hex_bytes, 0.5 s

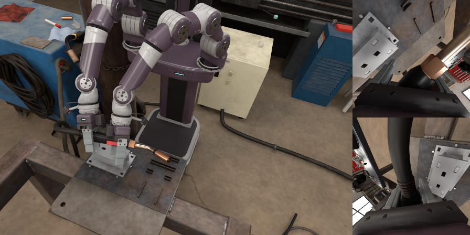R -242 698 472, 10 79 -60, 10 59 80, 41. L -154 713 444, -10 81 -57, 37 -50 -78, 80. Base. Camera 1528, 6 74 67, 100 -8 0

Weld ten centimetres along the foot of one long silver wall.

800800800800800800AAF8007FF7FE8007FE803775800800800
